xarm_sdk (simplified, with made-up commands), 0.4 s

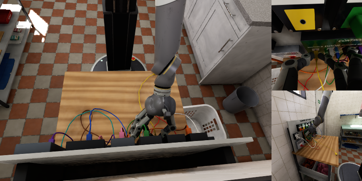R 757 46 957, 67 -10 -73, -18 -98 -3, 9, tips 0 -19 175, 30 97 175, 0 13 177, -30 94 176. Camera 862 -120 1565, -45 17 -88, 16 98 11
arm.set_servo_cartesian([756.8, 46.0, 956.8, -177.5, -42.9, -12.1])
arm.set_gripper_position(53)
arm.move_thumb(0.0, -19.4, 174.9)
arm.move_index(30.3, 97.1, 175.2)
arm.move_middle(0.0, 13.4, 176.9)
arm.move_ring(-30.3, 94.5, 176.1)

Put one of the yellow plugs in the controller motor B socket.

arm.set_servo_cartesian([769.3, 43.9, 956.2, -177.4, -43.2, -12.0])
arm.set_gripper_position(1)
arm.move_thumb(0.0, -1.2, 167.4)
arm.move_index(30.3, 94.5, 176.4)
arm.move_middle(0.0, -13.7, 164.1)
arm.move_ring(-30.3, 94.6, 176.0)
